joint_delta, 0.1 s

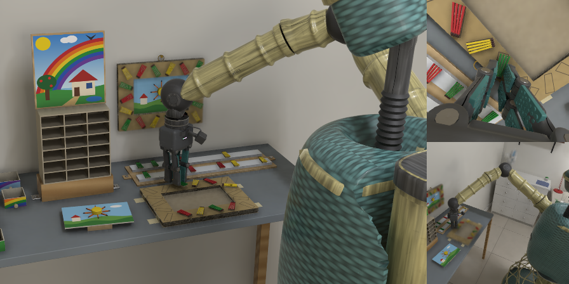R joints 119 12 43 86 129 58 27, 822 -1 823, 0 0 -100, -39 92 0, 13. Torso joints 515. Base. Camera -744 789 1641, 80 -46 -38, -49 -87 4

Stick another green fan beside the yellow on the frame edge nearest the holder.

R493499498499497495502495 B500500500
